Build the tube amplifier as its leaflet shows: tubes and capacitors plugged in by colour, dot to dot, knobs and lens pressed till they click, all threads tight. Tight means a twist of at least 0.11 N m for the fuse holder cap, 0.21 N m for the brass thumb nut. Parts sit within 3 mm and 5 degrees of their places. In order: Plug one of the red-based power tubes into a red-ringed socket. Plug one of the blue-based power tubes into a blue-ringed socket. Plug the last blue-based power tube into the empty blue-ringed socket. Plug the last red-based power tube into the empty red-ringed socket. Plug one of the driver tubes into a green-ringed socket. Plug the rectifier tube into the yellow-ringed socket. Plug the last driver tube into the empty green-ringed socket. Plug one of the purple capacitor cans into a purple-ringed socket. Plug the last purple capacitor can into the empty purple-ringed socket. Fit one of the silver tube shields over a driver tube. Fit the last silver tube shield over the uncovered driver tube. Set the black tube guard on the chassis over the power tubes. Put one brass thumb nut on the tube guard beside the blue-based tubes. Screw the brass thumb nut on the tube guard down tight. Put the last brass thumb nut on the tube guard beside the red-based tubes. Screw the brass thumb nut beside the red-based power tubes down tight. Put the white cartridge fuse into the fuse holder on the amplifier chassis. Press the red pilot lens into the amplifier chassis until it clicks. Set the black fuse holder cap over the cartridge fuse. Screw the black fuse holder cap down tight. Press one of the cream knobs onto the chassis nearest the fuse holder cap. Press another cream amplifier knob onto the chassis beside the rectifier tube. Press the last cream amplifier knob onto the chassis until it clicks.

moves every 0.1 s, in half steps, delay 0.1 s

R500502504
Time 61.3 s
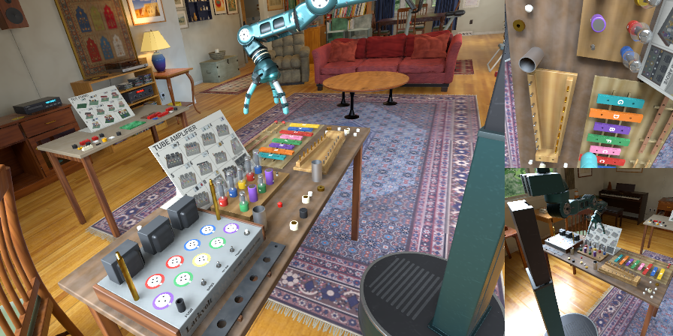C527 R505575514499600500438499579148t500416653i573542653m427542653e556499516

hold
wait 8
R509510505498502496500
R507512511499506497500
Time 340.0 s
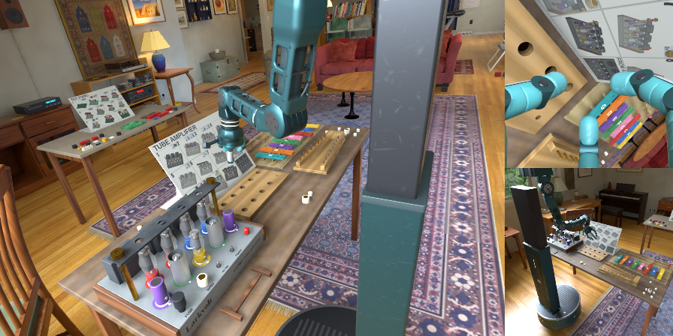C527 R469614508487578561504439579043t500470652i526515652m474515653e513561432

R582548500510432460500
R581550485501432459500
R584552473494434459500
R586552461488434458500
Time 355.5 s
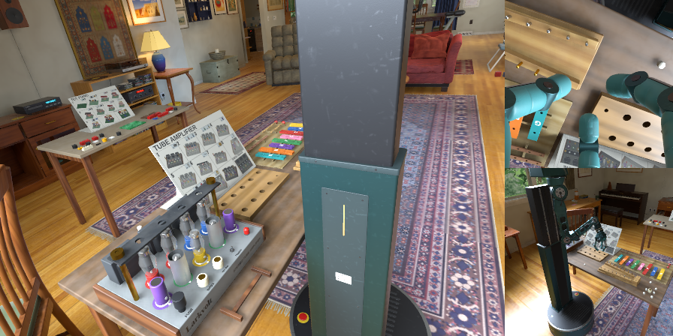C527 R560594533500600501438501421035t500474652i522513653m477513652e579564468

B572500499
B571500499
B571500500
B566500501
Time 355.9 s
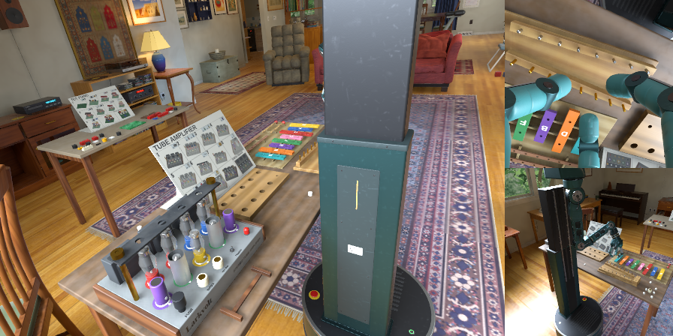C527 R578595561499600500438500422035t500474652i522513653m477513652e595564494

B562500500
B558500500
B553500500
B547500499
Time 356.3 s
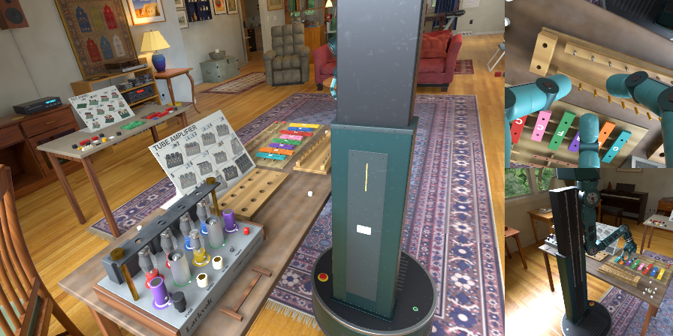C527 R592595585499600500438499421035t500474652i522513653m477513652e610564518

B541500499
B535500499
B526500500
B517500500
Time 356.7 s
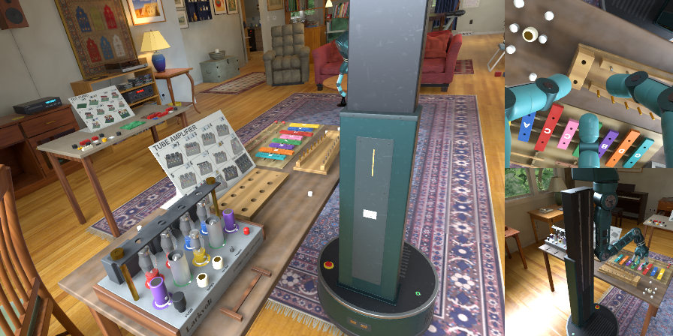C527 R602596601499600499438499422035t500474652i522513653m477513652e621564531

B509500500
hold
hold
hold
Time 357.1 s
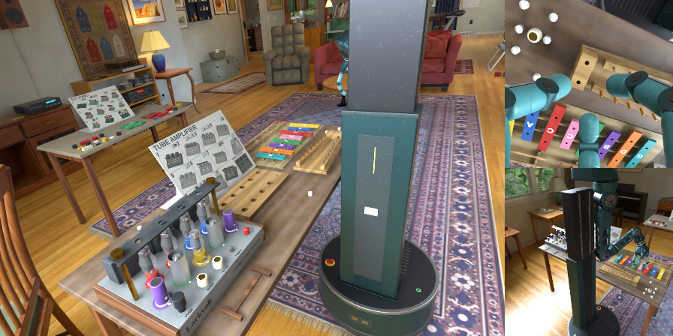C527 R603595601500600500438500422035t500474652i522513653m477513652e624564535

hold
hold
hold
hold
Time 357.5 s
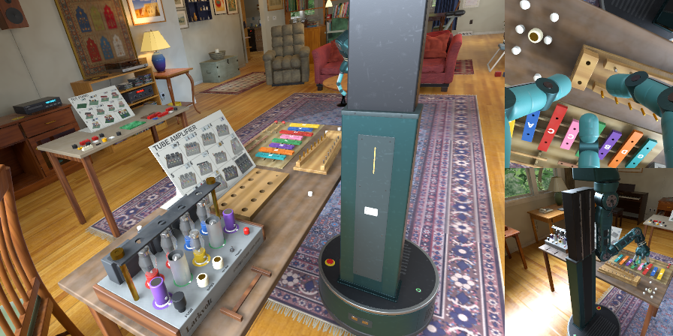C527 R603595602500600500438500422035t500474652i522513653m477513652e623564535

hold
hold
hold
R500516512500496500500
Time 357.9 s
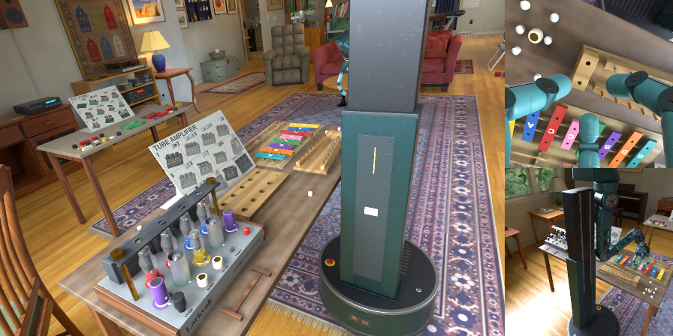C527 R603595602499600500438500422035t500474652i522513653m477513652e623564535

R501532526500492500500
R503554541501486498500
R504574551500480500500
R504592560500470500500
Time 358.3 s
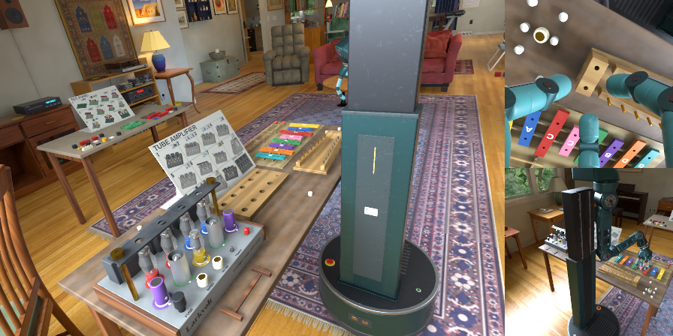C527 R603604608500600500444500417035t500474652i522513653m477513652e623564537

R503604565502464501500
R504608568503460499500
R505610566503460499500
R505610566502464501500
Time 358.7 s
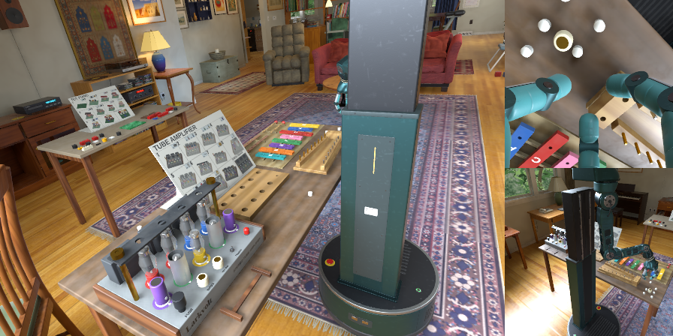C527 R604625622501600499469499405035t500474652i522513653m477513652e620564543

R506606560505468499500
R508582533519480488500
R510554503529490478500
R505530487531496479500
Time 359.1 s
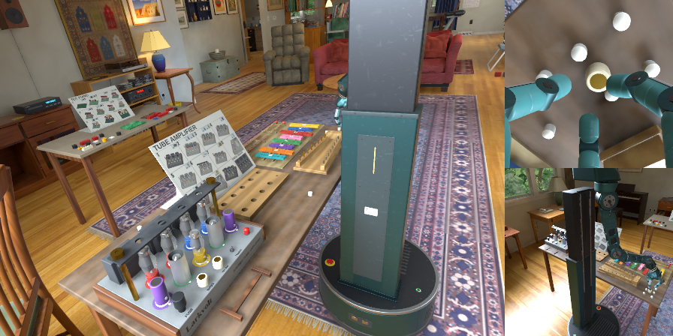C527 R606645632506600506487507401036t500474652i522513653m477513652e618562554

R502514485525498485500
R502508492514500492500
hold
R500506504
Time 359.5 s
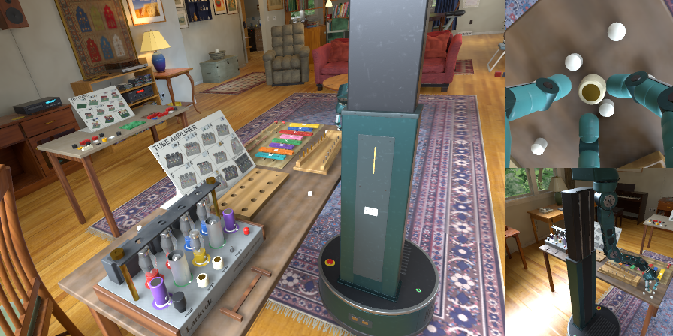C527 R607647630515597521490522403036t500474652i522513653m477513652e618563549

hold
hold
hold
R498506499
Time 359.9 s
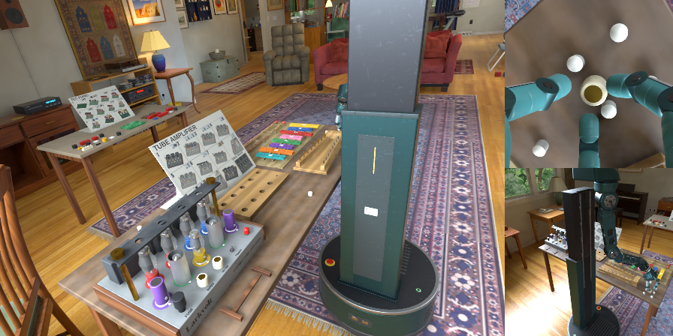C527 R607647630515597521490522403036t500474652i522513653m477513652e618563549

hold
hold
hold
hold
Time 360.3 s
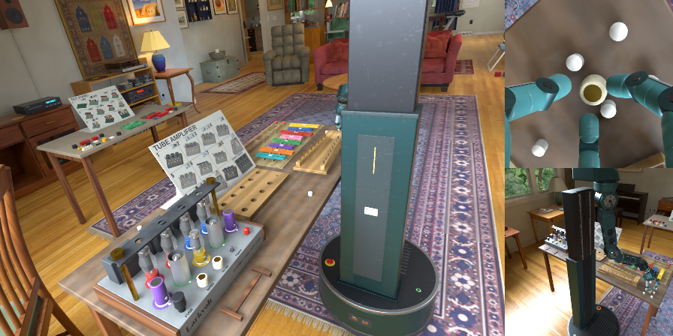C527 R607647630515597521490522403036t500474652i522513653m477513652e617563549

R501498503485500510500
R501492505471500522500
R498488511468500525500
R495496513482500515500
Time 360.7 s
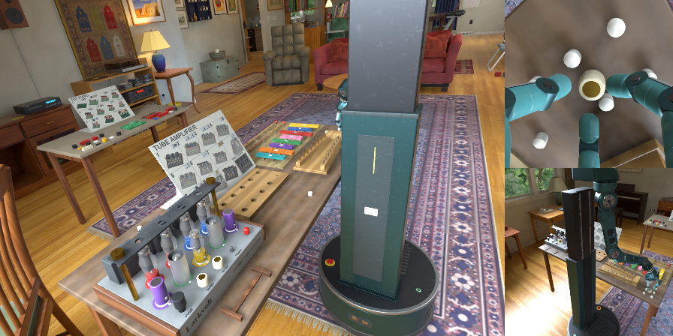C527 R607646630506600507488508401036t500474652i522513653m477513652e618562551

R490508513497498501500
R495514501514500488500
R502512489526500480500
R505512484525500482500
